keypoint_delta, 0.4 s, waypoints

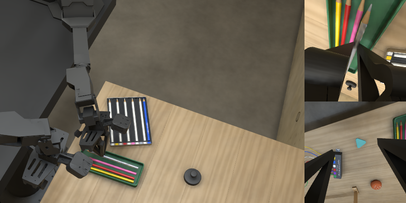R -153 1020 480, -3 100 -2, 36 3 93, 66. L -23 1170 629, 27 91 -31, 29 23 93, 6. Camera 1212, 9 81 58, 99 -11 0

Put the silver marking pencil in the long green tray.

R500500500500500500500500500 L500516498499499498502502507
